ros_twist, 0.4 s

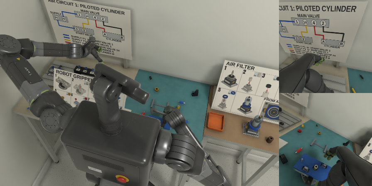R 341 -118 101, 0 23 -97, 100 0 1, 73, tips 15 3 124, 24 91 126, 6 90 126, -10 40 66, -22 39 59. L 531 303 271, 29 -51 -81, -86 -50 0, 96, tips 15 12 123, 21 -106 124, 4 -106 125, -13 -107 122, -28 -104 102. Base. Camera -355 -198 1159, 61 19 -77, 30 -95 0

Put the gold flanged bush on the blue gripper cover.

right_twist: {linear: {x: 0.000, y: -0.001, z: 0.002}, angular: {x: 0.00, y: 0.00, z: 0.00}}
right_gripper: {position: 0.070}
right_thumb: {thumb_x: 0.000, thumb_y: -0.014, thumb_z: 0.000}
right_index: {index_x: -0.009, index_y: 0.016, index_z: 0.000}
right_middle: {middle_x: -0.004, middle_y: -0.061, middle_z: -0.027}
right_ring: {ring_x: 0.000, ring_y: 0.000, ring_z: 0.000}
right_little: {little_x: 0.000, little_y: 0.000, little_z: 0.000}
left_twist: {linear: {x: 0.000, y: 0.000, z: 0.000}, angular: {x: 0.00, y: 0.00, z: 0.00}}
left_gripper: {position: 0.096}
left_thumb: {thumb_x: 0.000, thumb_y: 0.000, thumb_z: 0.000}
left_index: {index_x: 0.000, index_y: 0.000, index_z: 0.000}
left_middle: {middle_x: 0.000, middle_y: 0.000, middle_z: 0.000}
left_ring: {ring_x: 0.000, ring_y: 0.000, ring_z: 0.000}
left_little: {little_x: 0.000, little_y: 0.000, little_z: 0.000}
cmd_vel: {linear: {x: 0.000, y: 0.000}, angular: {z: 0.000}}
